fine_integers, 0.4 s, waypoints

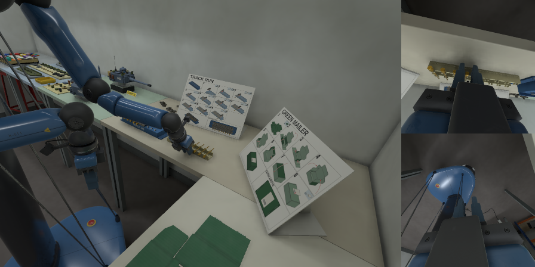R 183 -219 88, 0 0 -100, 0 -100 0, 18. L 567 -71 25, 46 27 -85, -50 87 0, 18. Base. Camera 248 -754 547, 42 76 -49, 90 -44 9
18313,-21916,8824,31397,-21,2,1820,56737,-7095,2514,-6714,25012,1908,1820,0,0,0

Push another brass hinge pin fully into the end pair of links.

18318,-21918,8823,31396,-20,4,1820,56738,-7098,2524,-6710,25014,1896,20,4,4,0
